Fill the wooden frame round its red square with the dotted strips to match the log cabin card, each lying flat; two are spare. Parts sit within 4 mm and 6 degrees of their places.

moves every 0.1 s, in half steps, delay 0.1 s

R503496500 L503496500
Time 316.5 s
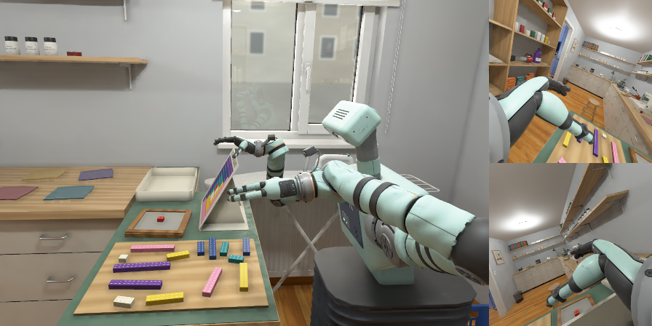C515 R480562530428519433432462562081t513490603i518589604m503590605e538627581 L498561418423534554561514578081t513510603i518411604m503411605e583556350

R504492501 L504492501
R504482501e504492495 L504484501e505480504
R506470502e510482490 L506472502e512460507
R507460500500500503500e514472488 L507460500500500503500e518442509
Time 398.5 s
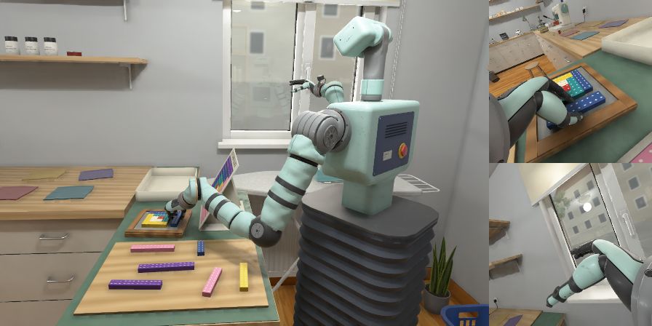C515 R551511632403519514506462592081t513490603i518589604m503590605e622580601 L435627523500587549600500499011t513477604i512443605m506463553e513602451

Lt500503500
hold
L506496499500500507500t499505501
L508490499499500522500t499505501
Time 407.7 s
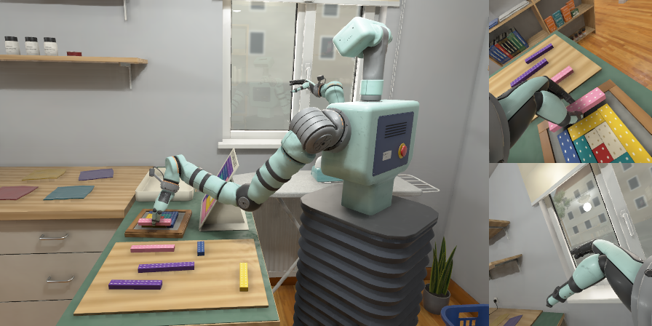C515 R551511632403519514506462592081t513490603i518589604m503590605e622580601 L420621505467591524501475597009t513476605i513447605m505462553e502592489

hold
L502510501502504501500
L502518501502506501500
L502514501502504501500
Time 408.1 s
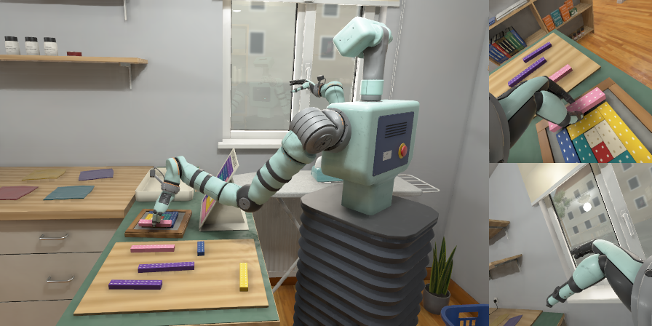C515 R551511632403519514506462592081t513490603i518589604m503590605e622580601 L420624506467591526503474597009t513476605i513447605m505462553e503593487

L502506504
L502502501
L501500498
hold
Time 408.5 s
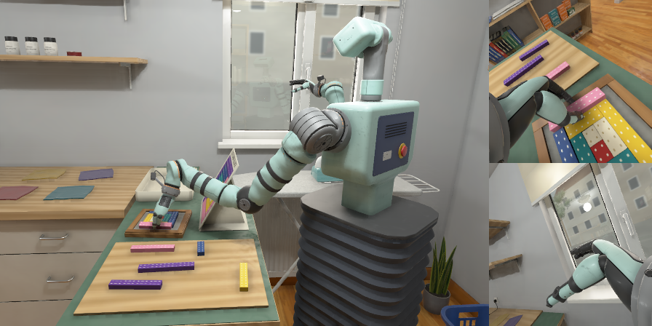C515 R551511632403519514506462592081t513490603i518589604m503590605e622580601 L420625506467591526504474596009t513476605i513447605m505462553e503593487

hold
L502500497t500493498i501507498
Lt499500500i500501500
L502500497t500501500i500499500
Lt500501500i500498500
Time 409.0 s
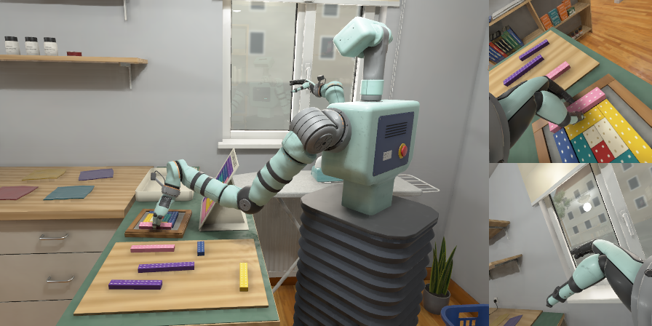C515 R551511632403519514506462592081t513490603i518589604m503590605e622580601 L420626506467591526504474596011t514478605i513446606m505462553e503594487

Lt500502500i500498500
Lt499502500i500497500
L500498500t499505500i500492500m500500502
L500494500i500491500m500501506
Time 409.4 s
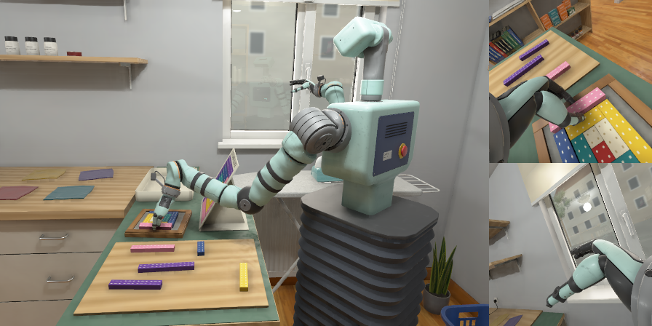C515 R551511632403519514506462592081t513490603i518589604m503590605e622580601 L420626506467591526504474596015t513481605i513445605m505462553e503593487

L501484498i500491500m500500505
L501476498t499500500i500494500m500500505
L501472498t500499500i499500500m500500504
L504470498i500503500e495494504
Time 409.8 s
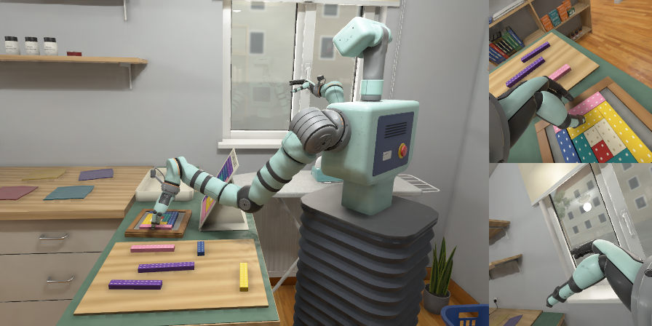C515 R551511632403519514506462592081t513490603i518589604m503590605e622580601 L420622506467591526504473596021t513483605i513436605m505463560e503593488

L503478500m500500502
Lm500500501
hold
hold
L494488488497498500500t500505500i500496500
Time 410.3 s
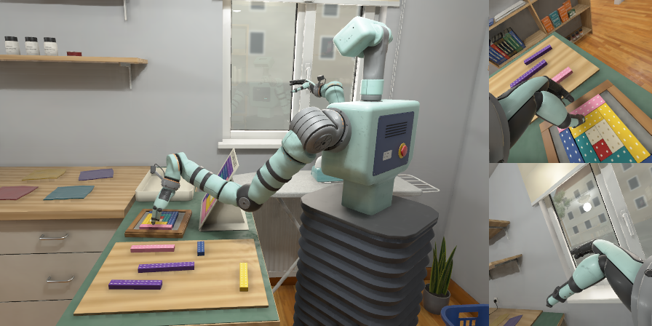C515 R551511632403519514506462592081t513490603i518589604m503590605e622580601 L420619506467591526504474596019t513482605i513439605m505463562e502592488

L485478476493498500500e486490505
L476482452487496500500t500504500i500496500e481488498
L474492428482492501500e478494479
L493502412478490503500e496510462
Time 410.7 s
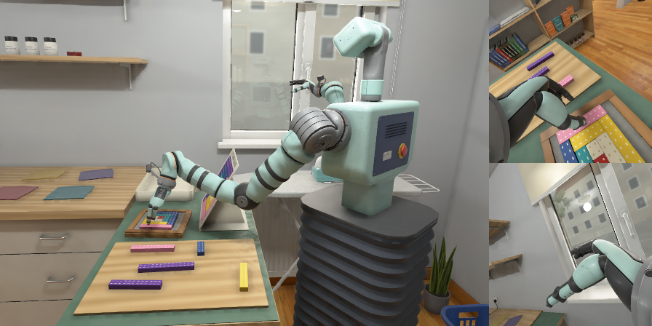C515 R551511632403519514506462592081t513490603i518589604m503590605e622580601 L416617498467592519501481598025t513487605i513435605m505463562e498591487

L521512406476490502500
L543516423479492502500
L555522447483492502500e551536486
L544522471489494502500
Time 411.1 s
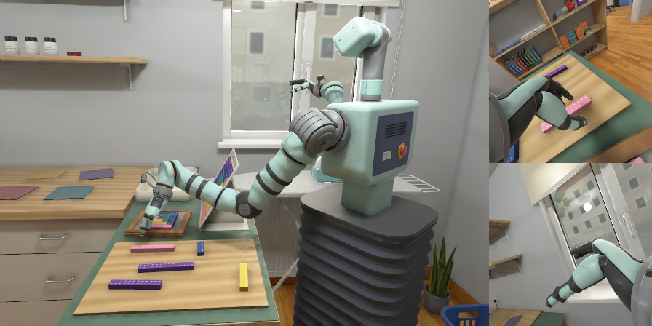C515 R551511632403519514506462592081t513490603i518589604m503590605e622580601 L421620479464593501495497600026t513487605i513434605m505463562e506598480

L526522485
L512514494
hold
hold
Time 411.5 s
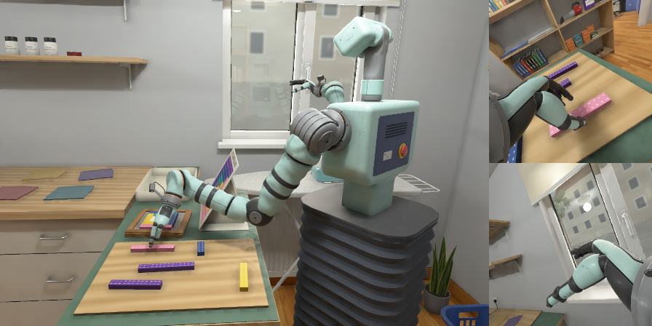C515 R551511632403519514506462592081t513490603i518589604m503590605e622580601 L426624476464593497493500600026t513487605i513434605m505463562e510600478

hold
L503508500t500496500i500503500
L503520500t500493500i500505500
L503522500
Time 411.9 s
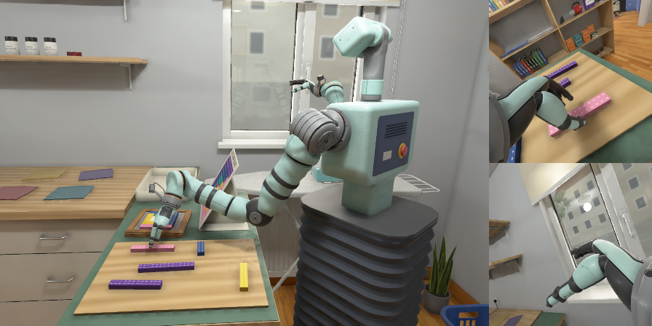C515 R551511632403519514506462592081t513490603i518589604m503590605e622580601 L426626476464593497493500600023t513485605i513436605m505463562e510600478

L503518500t500495500i500504500
L501510498t500495500i500504500
Lt500495500i500504500
Lt500495500i500504500
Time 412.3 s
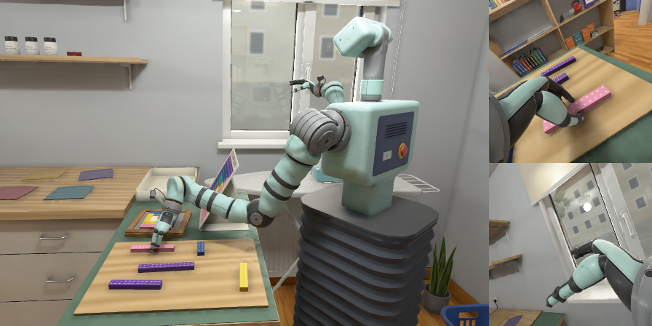C515 R551511632403520514506462592081t513490603i518589604m503590605e622580601 L426630476464593497493500600014t513478605i513441605m505463562e510600477

L503496500t500495500i500504500
Lt500495500i500504500
Lt500497499
Lt500492497i501508498m500500498
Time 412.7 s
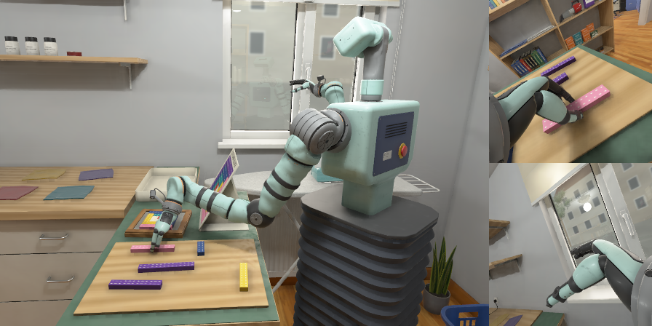C515 R551511632403519514506462592081t513490603i518589604m503590605e622580601 L426630476464593497493500600009t513475605i513443606m505463562e510601477

L501494498t501487495i502513496m500500497
L498482503503504500500
L494468511503512500500t501486496i501514496m500500497
L489460522503528500500i501513496
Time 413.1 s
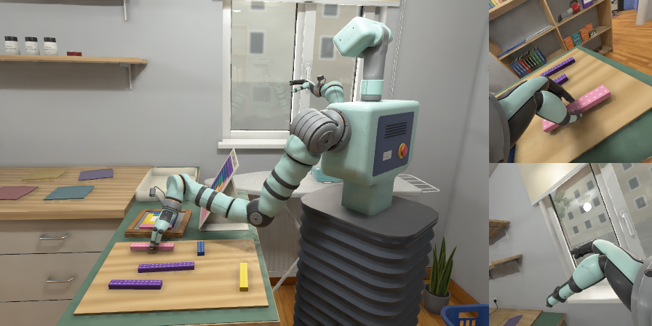C515 R551511632403519514506462592081t513490603i518589604m503590605e622580601 L425626478464593500497499600008t513474604i513445605m505463559e510600478

L482460534507544500500m500500497e490500473
L473466542510554500500e484498461
L469472547510560497500e476494459
L467478550511564496500m500500498
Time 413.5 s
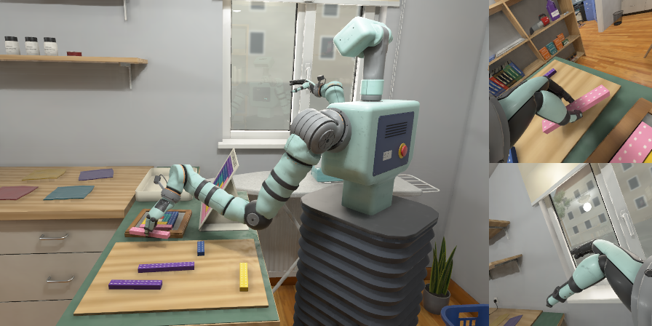C515 R551511632403519514506462592081t513490603i518589604m503590605e622580601 L420619488469593518535493593007t513474604i512445605m505463556e507600471

L465482554511566496500
L463484555509566494500
L466486555510564493500m500499498
L465486556509564492500e450462477
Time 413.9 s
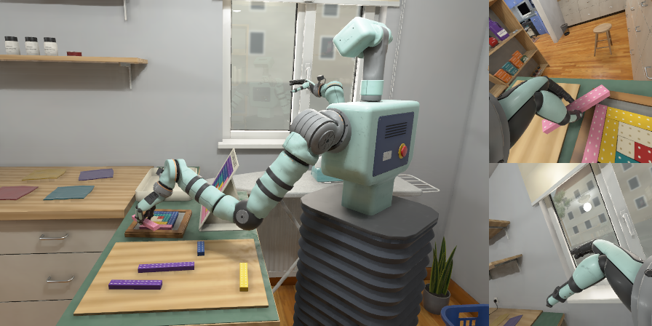C515 R551511632403520514506462592081t513490603i518589604m503590605e622580601 L413617501487593535575486565008t513474604i512445605m506463554e498595465

L464488558509566492500
L462492557507566490500
L462498557504564491500
L469506552504556491500
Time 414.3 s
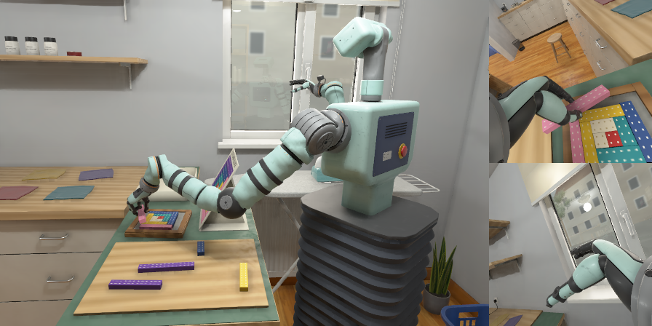C515 R551511632403520514506462592081t513490603i518589604m503590605e622580601 L405616514513592538595477521008t513474604i512445605m505462553e486584466

L476514542505544494500
L485520526502526497500
L493520512502510501500
L499512504502504501500
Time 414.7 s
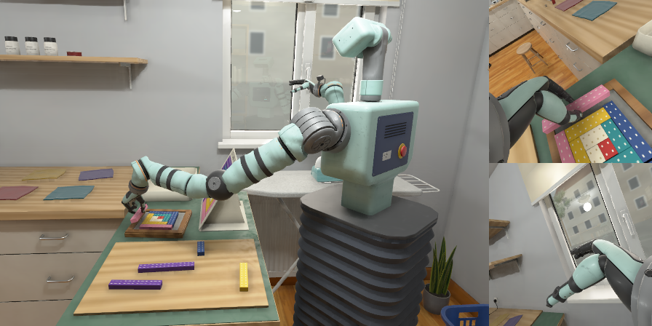C515 R551511632403520514506462592081t513490603i518589604m503590605e622580601 L401621521525590535597474500008t513474604i512445605m505462553e480576472

hold
hold
hold
hold
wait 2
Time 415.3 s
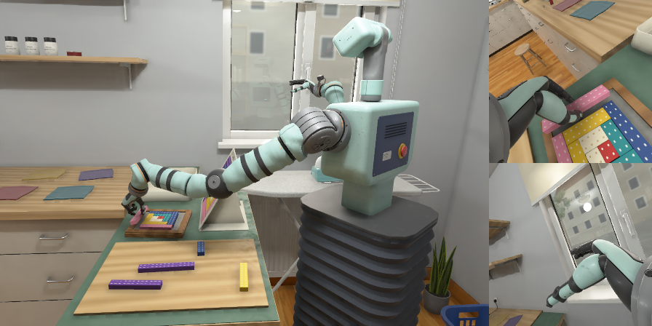C515 R551511632403520514506462592081t513490603i518589604m503590605e622580601 L401622521525590535597474499008t513474604i512445605m505462553e480575472

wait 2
L507506500502500501500
L510514500503502502500
L511510498
L511504498
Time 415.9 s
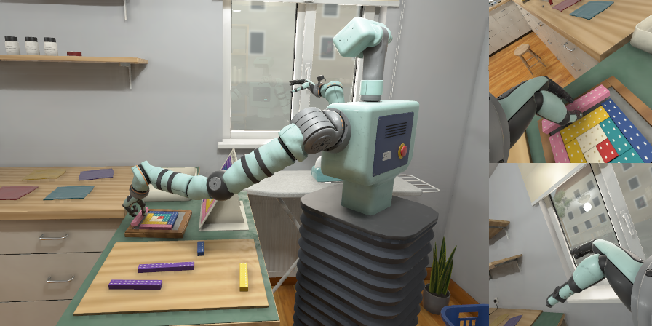C515 R551511632403520514506462592081t513490603i518589604m503590605e622580601 L402624521524590536597475498008t513474604i512445605m506462553e481577471

L508502499
L503502500
hold
hold
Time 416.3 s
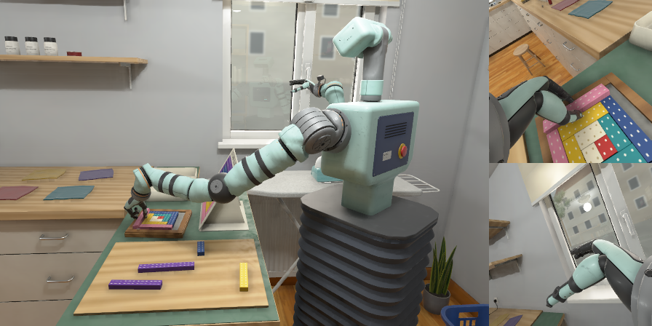C515 R551511632403519514506462592081t513490603i518589604m503590605e622580601 L403625521524590536597475498008t513474604i512445605m505462553e482578471

hold
L501500498t500490497i502511497
L500500500t500497499i501504499
L500500500t500501500i500499500
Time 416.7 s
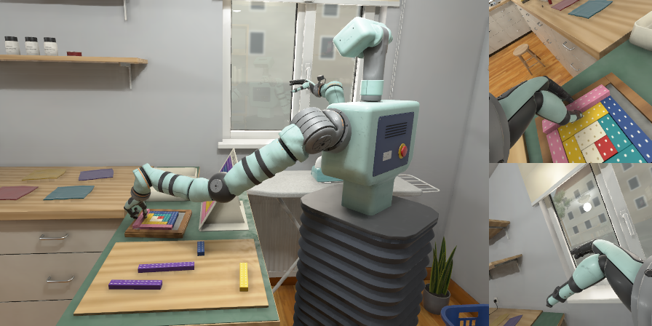C515 R551511632403519514506462592081t513490603i518589604m503590605e622580601 L403625521524590537597475498008t513474605i513445605m505462553e482578472

Lt500501500i500498500
Lt500501500i500498500
Lt500502500i500498500
L503498500t500507500i500495500m500500501
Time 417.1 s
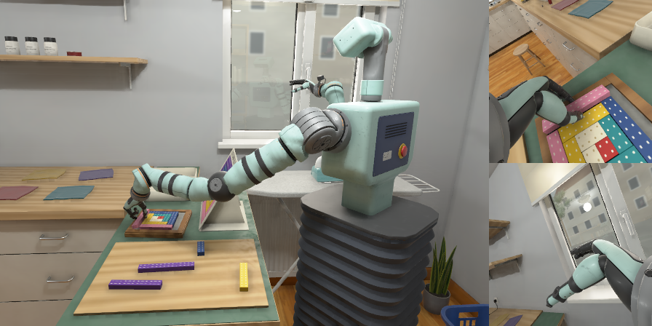C515 R551511632403519514506462592081t513490603i518589604m503590605e622580601 L402625521524590536597475498011t513476605i513442605m505462553e481577472

L503494500t500508500i500494500m500501504
L503484500t500506500i500494500m500502506
L504476498t500502500m500501506
L502470497t500499500i500501500m500500505
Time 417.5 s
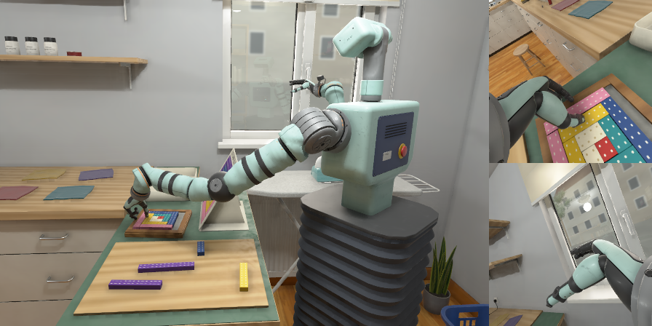C515 R551511632403520514506462592081t513490603i518589604m503590605e622580601 L402624521524590536597475498020t513483605i513437605m505464558e482578471

L501468498t500499500i500503500
L503478500m500500502
L503490500
hold
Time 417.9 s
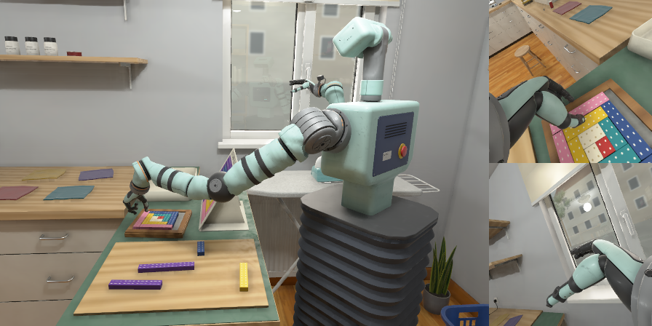C515 R551511632403519514506462592081t513490603i518589604m503590605e622580601 L403619521524590536597475498018t513482605i513439605m506464562e481577471

hold
L506488489496504502500t500503500i500497500m500500501
L510478477493512502500t500505500i500495500
L513478460489524504500
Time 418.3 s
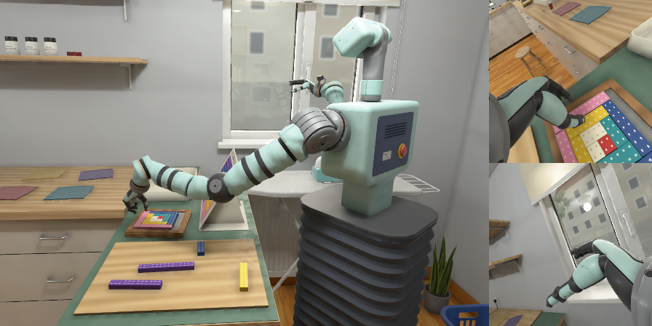C515 R551511632403520514506462592081t513490603i518589604m503590605e622580601 L403617519525591533597476494022t513484605i513437605m505464562e481578469

L518484443482536507500
L523488430479544512500
L526490422478550513500
L528494416478550513500
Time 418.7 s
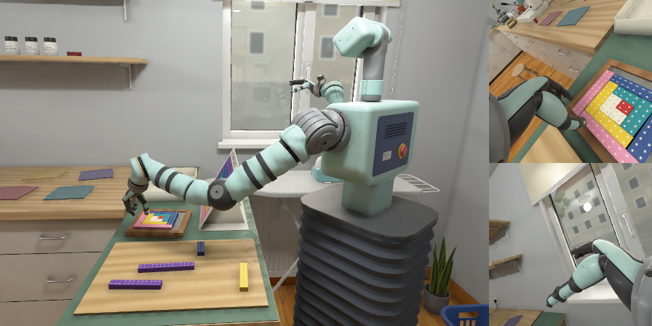C515 R551511632403519514506462592081t513490603i518589604m503590605e622580601 L407615503523597511592481467025t513487605i513434605m505464563e483580457

L529496414479550514500
L529498414481550518500
L531500413483550520500
L532502411484550521500
